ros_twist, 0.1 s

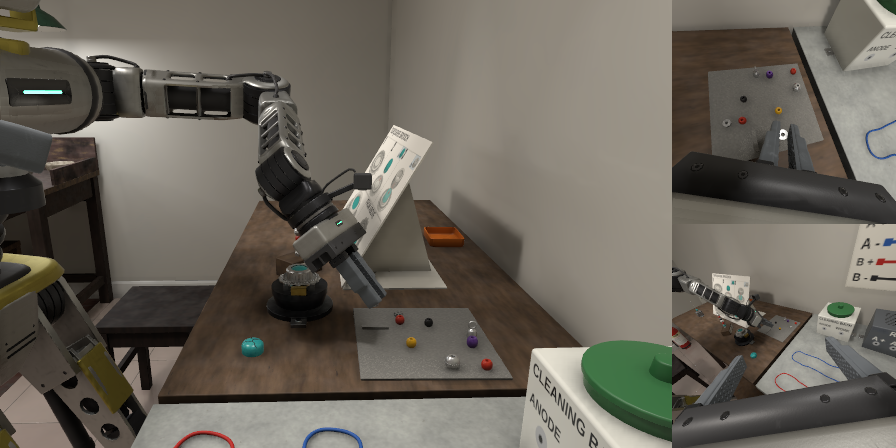R 321 -337 313, 65 65 -38, 73 -68 9, 110. L 545 3 77, 62 -21 -75, -32 -95 0, 12. Base. Camera 544 -606 346, -8 96 -27, 100 8 0

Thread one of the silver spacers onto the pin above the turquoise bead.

right_twist: {linear: {x: 0.000, y: 0.000, z: 0.000}, angular: {x: 0.00, y: 0.00, z: 0.00}}
right_gripper: {position: 0.110}
left_twist: {linear: {x: -0.063, y: 0.265, z: 0.136}, angular: {x: 0.00, y: -0.06, z: 0.47}}
left_gripper: {position: 0.007}
cmd_vel: {linear: {x: 0.000, y: 0.000}, angular: {z: 0.00}}
